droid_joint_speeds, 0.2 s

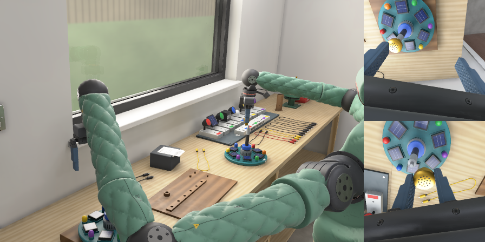R joints 94 43 -82 97 94 -100 7, 816 -210 216, 0 0 -100, -72 69 0, 32. L joints -19 87 46 105 94 -116 14, 546 714 310, 0 0 -100, 0 100 0, 110. Torso joints 557. Base. Camera -464 1154 804, 76 -57 -31, -59 -81 4

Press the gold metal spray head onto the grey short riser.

[0.00, 0.08, 0.00, -0.05, -0.01, -0.01, -0.14, 0.80, 0.00, 0.00, 0.00, -0.01, 0.00, 0.00, -0.01, 0.00, -0.001, 0.000, 0.000, 0.00]
